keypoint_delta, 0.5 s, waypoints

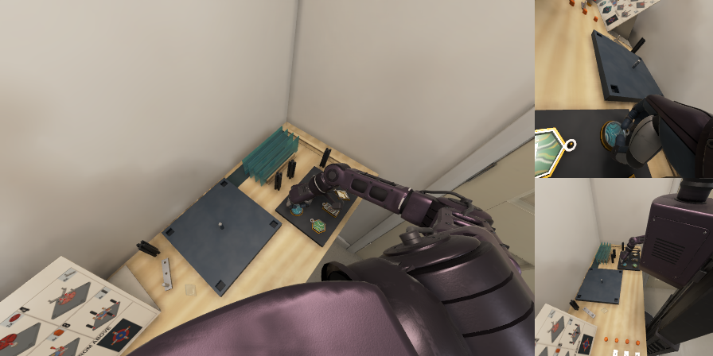R 102 667 299, 0 100 0, -100 0 -8, 5, tips 15 25 90, 16 48 91, 5 37 62, -8 34 55, -18 33 50. Base. Camera 1554, 0 85 53, 100 0 0

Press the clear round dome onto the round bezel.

R500500500495500500505500500t500503500i500494500m500500501r500500501l500500501 B500500500
